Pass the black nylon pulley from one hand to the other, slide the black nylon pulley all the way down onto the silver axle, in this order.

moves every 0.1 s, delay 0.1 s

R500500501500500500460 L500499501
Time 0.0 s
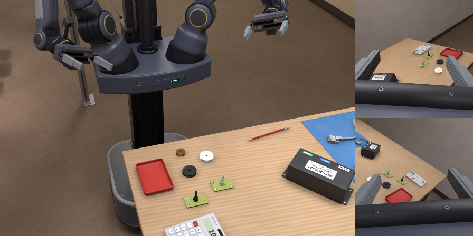C538 R441641492577507437446456428110e398568565 L570638535462507408414533538110e554568610

R506505497502500502460
R515512492505500505460
R525520487509500508500
R532527483512501511460
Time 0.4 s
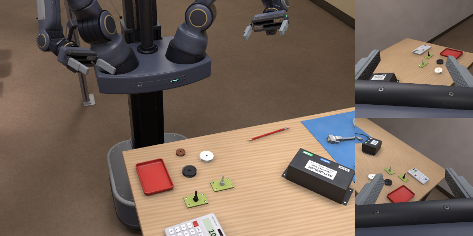C538 R446645489577514438448457426095e398568564 L570637536462507408414533538110e554568610

R537530480514501512474
R538530480515501512500 L499500500
R539529480515501513500
R539529480514500513500
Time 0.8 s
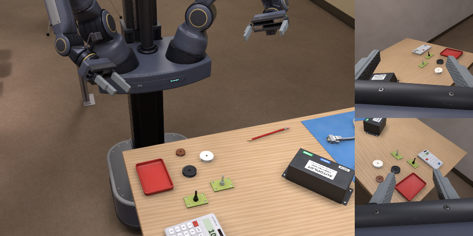C538 R461658481572539442454465419061e398570555 L570638535462507408414533538110e554568610

R538528480514500513500
R538529480514501513500
R532524485512501511500
R523518489509500508500e494521466
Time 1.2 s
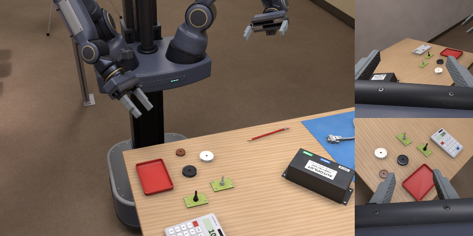C538 R478670472562563453459474412061e404574539 L570638535462507408413533538110e554568610

R515512490506501506500e481528468
R513510490505501505500e484528471
R516512492507500505500
R525518488509500508500
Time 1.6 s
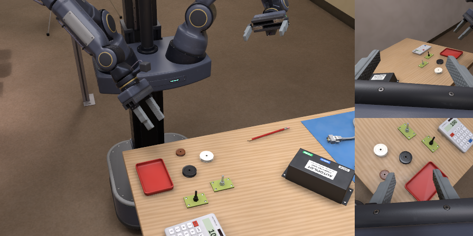C538 R486676468555573459461479410061e400585525 L570638535462507408414533538110e554569610

R532526484512500511500
R535530483513500512500
R532532485513501512500
R528531488512501511500
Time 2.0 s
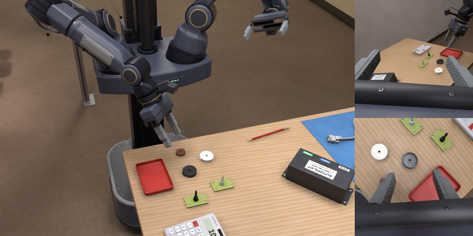C538 R499688461543586474463490408061e408600508 L570638535462507408414533538110e554568610

R522530491511501510500
R513524495508500507500
R506517498505500505500
R502508499
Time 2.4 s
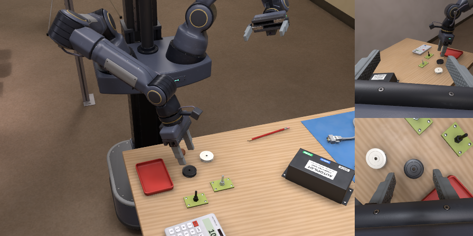C538 R508700457531594487464499407061e424614498 L570638535462507408413533538110e553568610

R500503500
hold
hold
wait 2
R499498501
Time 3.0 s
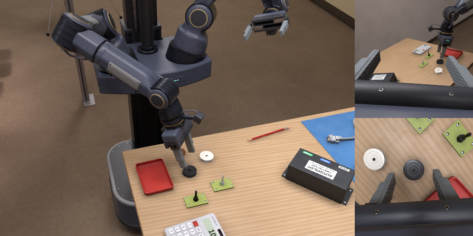C538 R508701457529595488463499407061e426616497 L570638535462507408414533538110e553568610

hold
hold
R499499500
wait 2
R501509501
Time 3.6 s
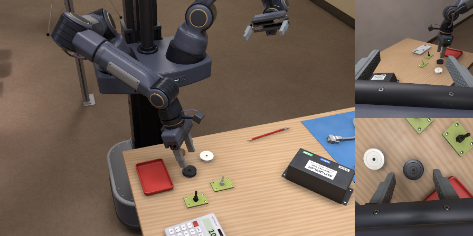C538 R508701457529595488463499407061e426615497 L570638535462507408414533538110e553568610

R502520501501500500500
R503527500
R503526499
R502519499
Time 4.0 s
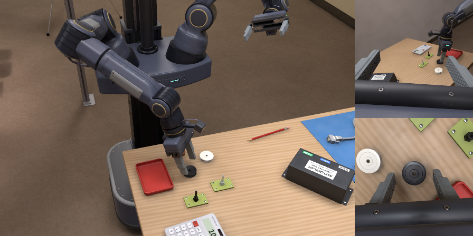C538 R509708457529595489463501407061e428620495 L570638535462507408414533538110e553568610

R501511500
hold
hold
R499499501500500500460
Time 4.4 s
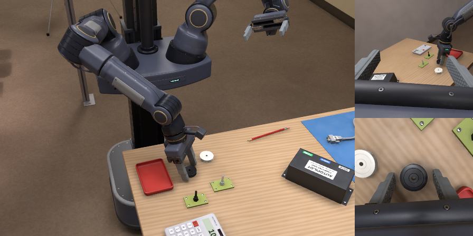C538 R510714456529595489463500407061e429624494 L570638535462507408414533538110e553568610

R499499501500500500460
R500500500500500500460
hold
R499499501500500500460
R499499501499500500490
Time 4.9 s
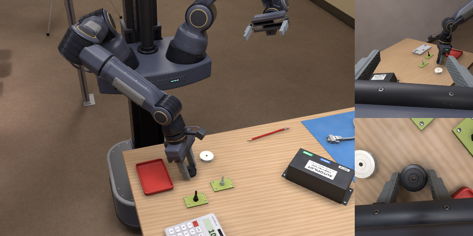C538 R510715456529595489463500407044e430624494 L570638535462507408414533538110e553568610

R499499501499500500490
R500499501500500499490
hold
R499499500500500500500
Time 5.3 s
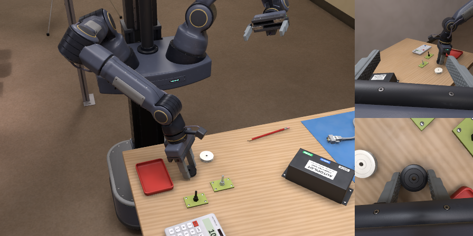C538 R510714456529595488463500407044e429624494 L570638535462507408414533538110e553568610

hold
hold
R502487502 L494508491503499500460
R506475504 L488517480506498501460
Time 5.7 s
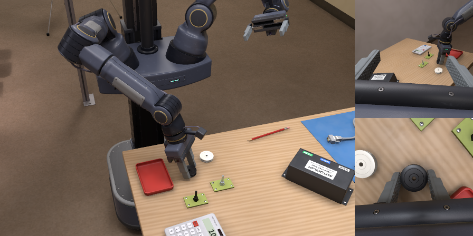C538 R510714456529595489463500407044e429624494 L570638535462508408413533538110e553568610

R517467510501500500500 L481526470509497502460
R528468516502500500500 L478532464511496503500
R537471519502500499500 L476535462512495503460
R540477520502500499500 L476535463512495502469
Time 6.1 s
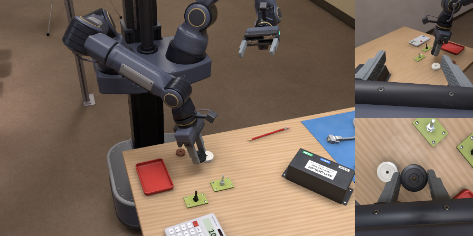C538 R519701461530595490463502407044e433618496 L562650521466519408411524538085e558570607

R538481520502500499500 L476536462513495502500
R532483517502500499500 L476535463513496502500
R522486512 L476534463512496502500
R515489508 L475534462512496502500
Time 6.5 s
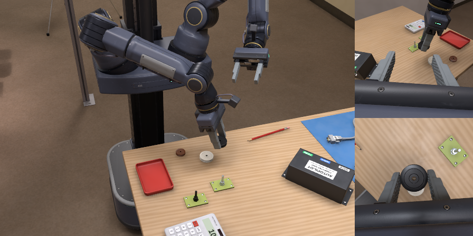C538 R534693468531595493463505407044e444616498 L553665504471534411408514536061e568576597

R507494504 L476534462512495502500
L477532462512495502500
L480529463512496502500
L483523468510497502500
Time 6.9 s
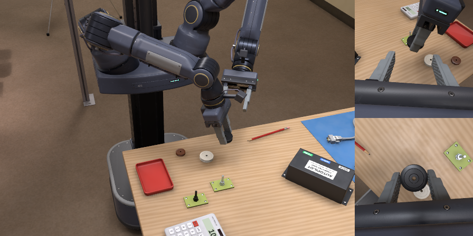C538 R537691470531595493463505407044e447616500 L543680488474548416405505532061e574584578

L488516475507497501500
L492510482505498500500
L496504491
L498501498
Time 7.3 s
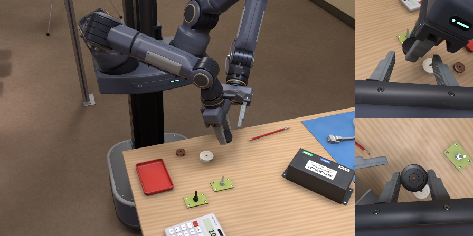C538 R537691470531595493463505407044e447616500 L539686478476556421404500529061e570588565

hold
hold
R499499501
hold
L499498501
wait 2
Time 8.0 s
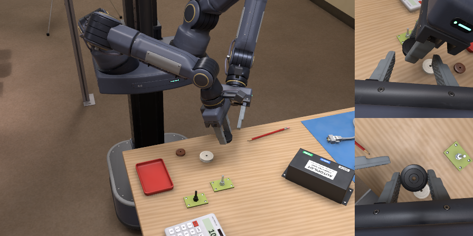C538 R537691470531595493463505407044e447616500 L539686477476556421404500529061e570588564

hold
L497503494
L495508487500500501500
L494511483
L494511484
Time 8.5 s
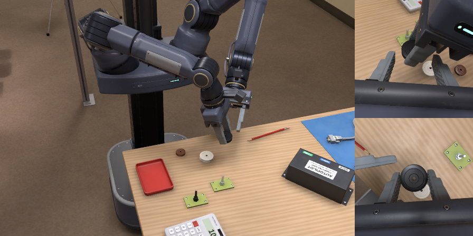C538 R537691470531595493463505407044e447616500 L538688475476556421404500529061e570590561

L495508489
L497504494
L499501498
hold
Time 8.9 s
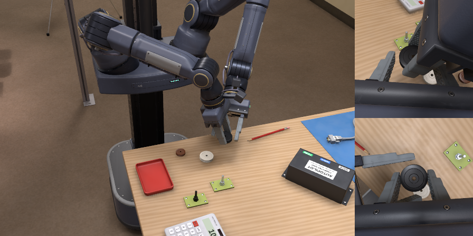C538 R537691470531595493463505407044e447615500 L536692469476556421404499529061e569594555

hold
L499499501500499500460
L499499501500499500460
L499499500500500500460
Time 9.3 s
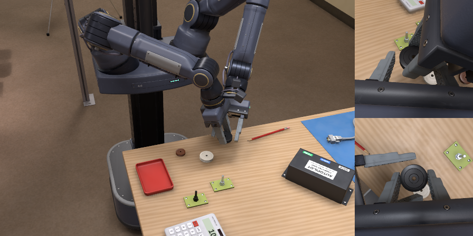C538 R537691470531595493463505407044e447615500 L536692469476556421404499528061e568594555

hold
L499500501500500500460
L498499501500500500490
L499499501500500500490
L499499501500500500490
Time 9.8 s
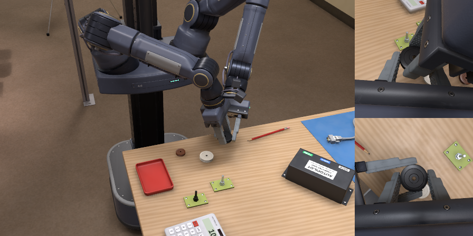C538 R537691470531595493463505407044e447615500 L536692469476556421404499528044e568594555

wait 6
R500499501500500500520
hold
hold
hold
hold
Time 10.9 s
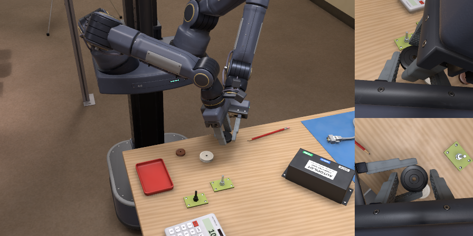C538 R537691470531595493463505407059e448616500 L536692469476556421404499528044e568594555

hold
R498496499
R496490496 L500500502
R490483493 L500502502499500500500
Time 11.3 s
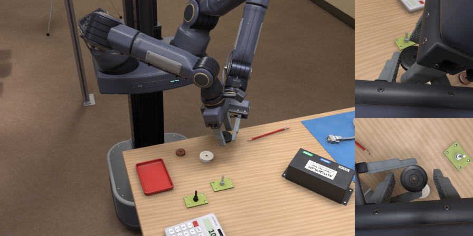C538 R537690469531595493463505407064e447615500 L536692469476556421404499528044e568594555

R481477493 L501505502499499500500
R470477496499500499500 L501508499499499500500
R460481500498500499500e462477505 L501509495498498500500
R455486505498501499500 L502509493498498500500
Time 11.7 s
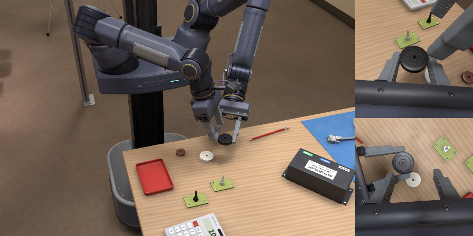C538 R528682467532595492463504407064e440611500 L537695469477555420404499527044e568595553

R451489508498501499500 L501508491498498500500e502513490
R455492509498500499500 L501508492498498500500e502513491
R460493508498500500500 L501507492
R468493506498500500500 L501506494499499500500
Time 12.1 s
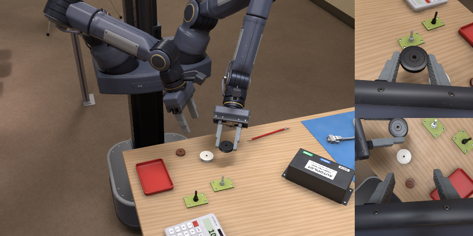C538 R508677470533594488463501407064e421601505 L537699465479552417403500524044e569600549

R477494503 L501505496499499500500
R485495502 L501503498
hold
R499499501500501500500
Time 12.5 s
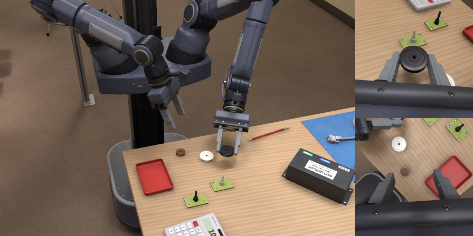C538 R499675471533593487463500407064e412597509 L538701463480552417403500523044e569603547

hold
R499499501500500500500 L499499501
R499499501 L497500494
L495501482
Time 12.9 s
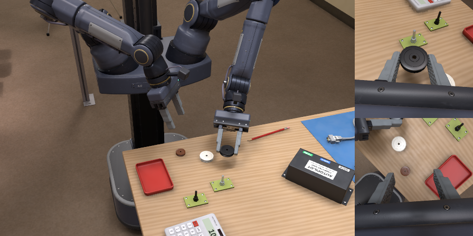C538 R499675471533593487462500408064e412596509 L538701463480552417403500523044e569603547

L493501472
L492501467
L491501468
L492502471e485512483
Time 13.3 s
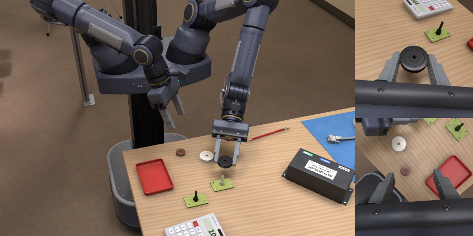C538 R499675471533593487462500408064e412596509 L535702450480552417403500523044e565607542

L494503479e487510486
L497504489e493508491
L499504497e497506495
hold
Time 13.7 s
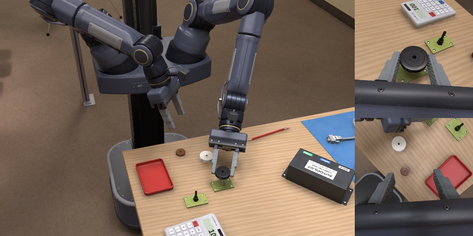C538 R499675471533593487462500408064e412596509 L533704442480552417403500523044e560611536

L500499501
hold
hold
L500499500496500502500
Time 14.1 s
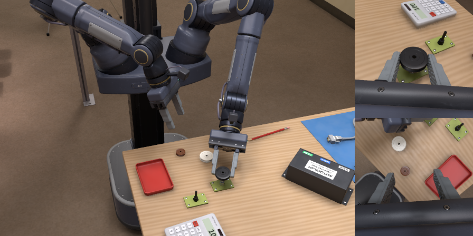C538 R499675471533593487462500408064e412596509 L533704442480552417403500523044e560611536

L500499500493500503500
L500500501492500503500
L499498501493500503500
L500498501495500502500
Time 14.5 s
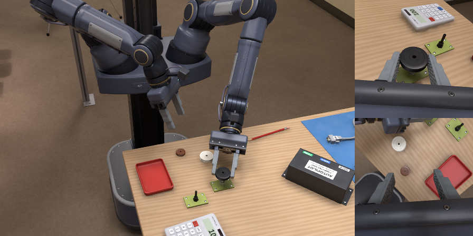C538 R499675471533593487462500408064e412596509 L533704442478543413403499523044e563614536

L500499501497500501500
hold
L500499501499500500500
hold
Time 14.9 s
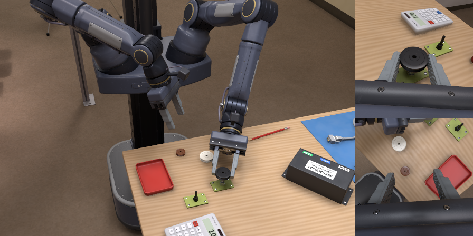C538 R499675471533593487462500408064e412596509 L533704442478540411403498523044e564616536

hold
hold
L500501500
L500502500
L500503501
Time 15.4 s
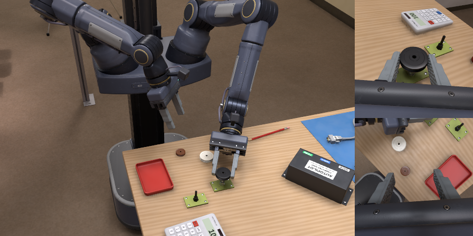C538 R499675471533593487462500408064e412596509 L533704442478539411403498523044e564617535

L499503501
L499504501
L499505501
L499504501
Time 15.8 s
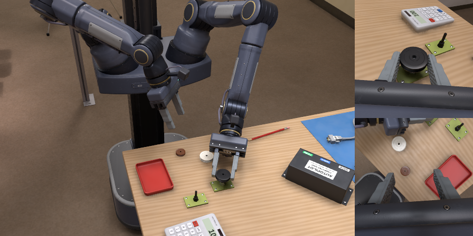C538 R499675471533593487462500408064e412596509 L533706442478539411403498523044e564618535

L499505501
L499505501
L499505501
L499505501
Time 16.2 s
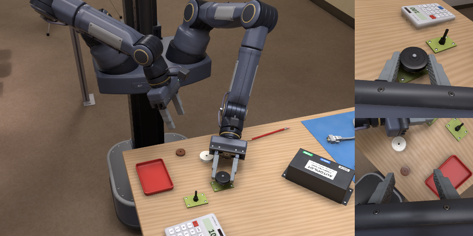C538 R499675471533593487462500408064e412596509 L533709442478539411403498523044e564620534

L499505501
L499504501
L499502501
L499501501
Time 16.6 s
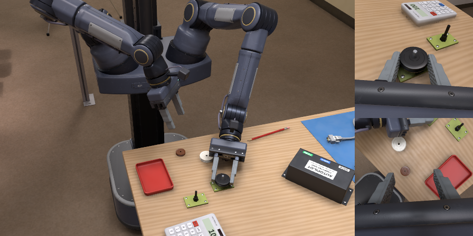C538 R499675471533593487462500408064e412596509 L533711442478539411403498523044e564622533

L499501501
hold
hold
L500499501500500500500
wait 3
L500499501500500500520
hold
hold
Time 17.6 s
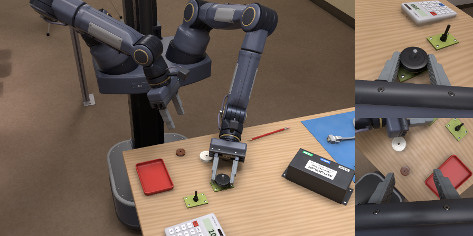C538 R499675471533593487462500408064e412596509 L533711442478539411403498523044e564622533

hold
hold
hold
L500497502
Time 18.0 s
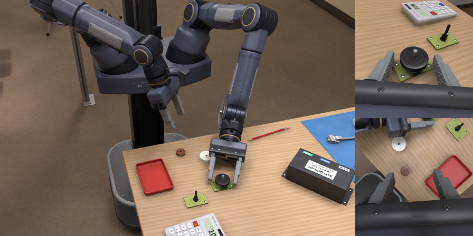C538 R499675471533593487462500407064e412596509 L533711442478539411403498523064e564622533

L501491507501500500500
L503482515504500499500
L505473524509500498500
L506467529514500497500
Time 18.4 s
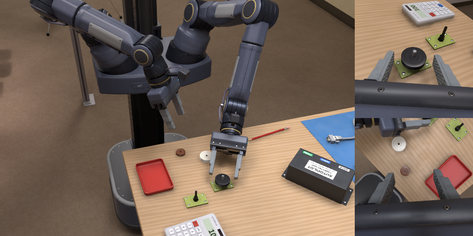C538 R499675471533593487462500407064e412596509 L534706446478543412403498523064e565617536

L506468530515500496500
L506471527514501496500e489457527
L505480520511501497500e491471520
L504485513508500498500e494481514
